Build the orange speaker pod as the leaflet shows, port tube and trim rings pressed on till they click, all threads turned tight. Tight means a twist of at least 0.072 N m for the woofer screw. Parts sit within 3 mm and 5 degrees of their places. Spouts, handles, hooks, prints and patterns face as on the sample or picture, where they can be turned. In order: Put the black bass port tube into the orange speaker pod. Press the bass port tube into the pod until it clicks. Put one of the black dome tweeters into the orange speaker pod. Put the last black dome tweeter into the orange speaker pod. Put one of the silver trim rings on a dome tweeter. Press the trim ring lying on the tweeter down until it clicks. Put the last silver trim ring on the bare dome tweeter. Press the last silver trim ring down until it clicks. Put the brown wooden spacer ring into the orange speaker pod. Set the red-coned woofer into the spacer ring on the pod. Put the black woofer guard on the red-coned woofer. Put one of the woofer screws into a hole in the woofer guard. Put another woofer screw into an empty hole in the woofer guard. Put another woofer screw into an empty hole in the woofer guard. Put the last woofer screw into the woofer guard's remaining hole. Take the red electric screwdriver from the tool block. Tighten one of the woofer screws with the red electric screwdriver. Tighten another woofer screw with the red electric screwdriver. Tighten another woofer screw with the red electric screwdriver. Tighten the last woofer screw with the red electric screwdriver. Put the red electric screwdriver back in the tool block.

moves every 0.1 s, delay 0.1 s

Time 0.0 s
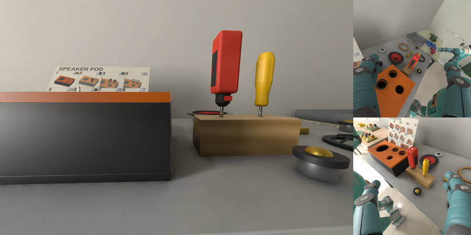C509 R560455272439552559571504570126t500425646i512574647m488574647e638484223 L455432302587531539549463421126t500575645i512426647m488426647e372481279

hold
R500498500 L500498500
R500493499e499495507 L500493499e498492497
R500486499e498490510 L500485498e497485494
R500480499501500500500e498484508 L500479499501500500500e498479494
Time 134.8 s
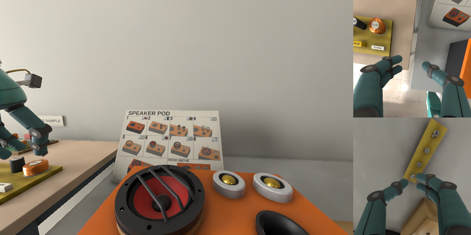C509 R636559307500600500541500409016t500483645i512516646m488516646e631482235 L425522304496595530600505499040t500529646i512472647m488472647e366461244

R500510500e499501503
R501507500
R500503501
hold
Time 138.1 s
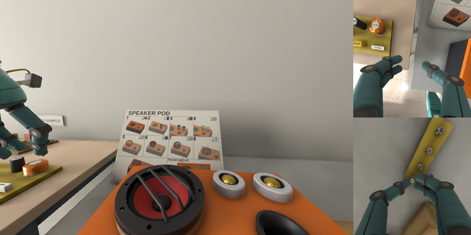C509 R636562308500600500541500409008t500487645i512513647m488512646e631483236 L425522304496595530600505499040t500529646i512472647m488472647e366461244

hold
R500499500t500498501
R500495500
R500490500
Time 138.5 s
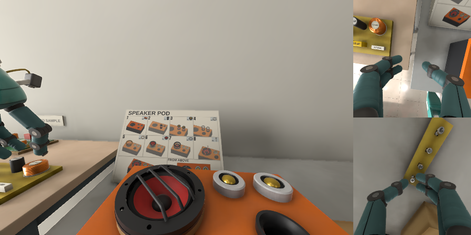C509 R636562307500600500541500409015t500484645i512516647m488515646e631483236 L425522304496595530600505499040t500529646i512472647m488472647e366461244

R500486500
R500487500
R500492500
hold
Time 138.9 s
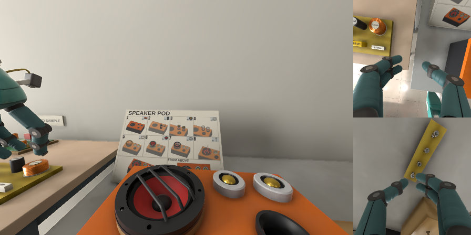C509 R636557307500600500541500409015t500483646i512516647m488516646e631480235 L425522304496595530600505499040t500529646i512472647m488472647e366461244

hold
hold
R500506501
R500512501
R500514500
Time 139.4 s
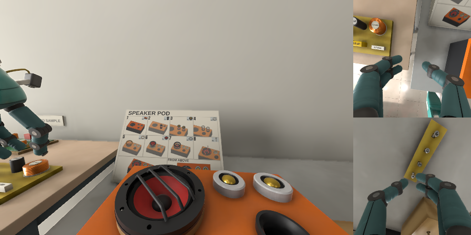C509 R636558308500600500541500409015t500483646i512516647m488516646e631481235 L425522304496595530600505499040t500529646i512472647m488472647e366461244

R500511500
R500506501
hold
R500500500
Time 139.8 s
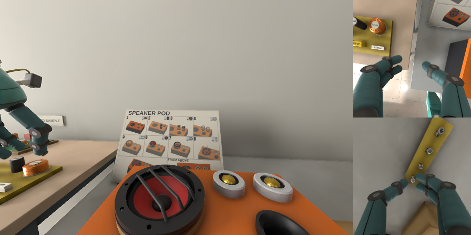C509 R636562308500600500541500409015t500483646i512516647m488516646e631483236 L425522304496595530600505499040t500529646i512472647m488472647e366461244

Rt500505500i500495500m500497501
Rm500496501
Rt500505500i500495500
Rt500503499i500498499m500498499
Rt500503499i500497499m500497499
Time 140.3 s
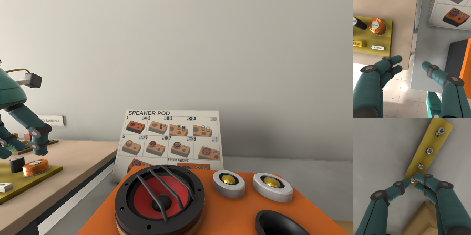C509 R636562308500600500541500409007t500488646i512511647m488513647e631483236 L425522304496595530600505499040t500529646i512472647m488472647e366461244

Rt500501500i500499500m500498500
Ri500501500m500496500
Rm500496500
Rm500495500
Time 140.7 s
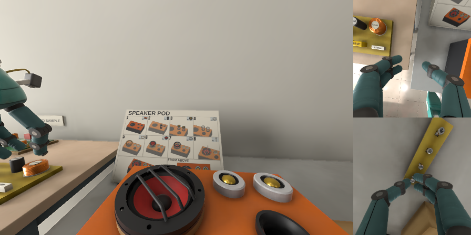C509 R636562308500600500541500409004t500489646i512511647m488510647e631483236 L425522304496595530600505499040t500529646i512472647m488472647e366461244

Rt500501500i500499500m500499500
Rt500503499i500497500
R500497500m500500499
R500495500t500503499i500497499
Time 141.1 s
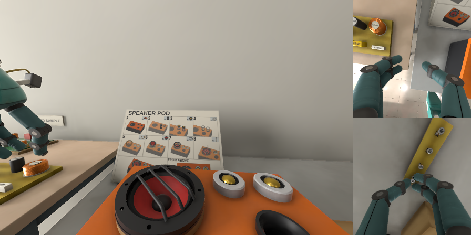C509 R636562308500600500541500409002t500490646i512511647m488507647e631483236 L425522304496595530600505499040t500529646i512472647m488472647e366461244

R500496500
hold
hold
R500490500
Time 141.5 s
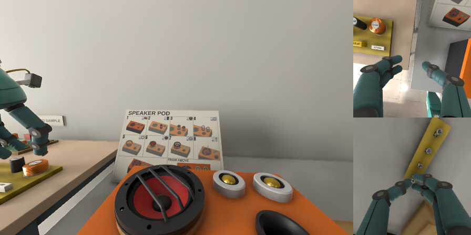C509 R636560308500600500541500409001t500491645i512511647m488506646e631482236 L425522304496595530600505499040t500529646i512472647m488472647e366461244

R498479500
R492473501501500500500
R483473502501500500500
R469476504502500500500
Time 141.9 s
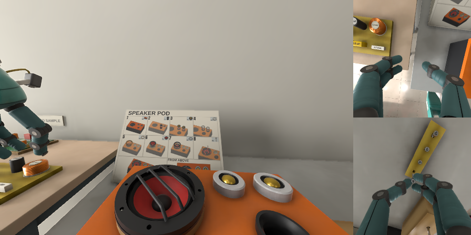C509 R635553308500600501541501409000t500491645i512511647m488506646e632479234 L425522304496595530600505499040t500529646i512472647m488472647e366461244

R456481505504499500500
R450485505504499500500
R449486506504499501500
R448487506504499501500
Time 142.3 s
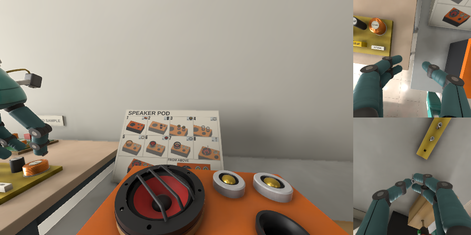C509 R618544310501600506542505409000t500491645i512511647m488506646e632475234 L425522304496595530600505499040t500529646i512472647m488472647e366461244

R448487506504499501500
R448486506504500500500
R448486506504500500500
R448487504503499501500
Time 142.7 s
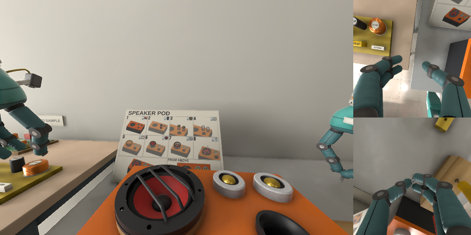C509 R595538313500599512543511410000t500491645i512511647m488506646e629475239 L425522304496595530600505499040t500529646i512472647m488472647e366461244

R449487503503499501500e486498523
R449486502
R448486501502499500500
R448486499
